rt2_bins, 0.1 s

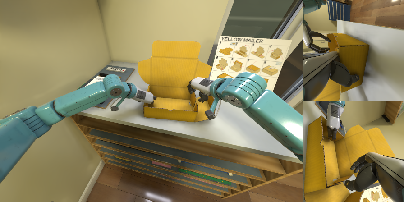R 591 -75 991, 45 -9 -89, 66 70 27, 37, tips 15 22 124, 21 74 125, 4 75 125. L 596 151 912, 69 7 -72, -4 100 6, 3, tips 14 -37 123, 20 -56 124, 4 -56 123. Base. Head 14 43. Camera 169 21 1316, 71 18 -68, 25 -97 0

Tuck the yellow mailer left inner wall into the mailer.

0 131 128 128 122 126 140 153 128 126 128 128 128 128 128 128 128 128 128 128 128 128 128 254 128 128 128 128 128 128 128 128 128 128 128 128 128 128
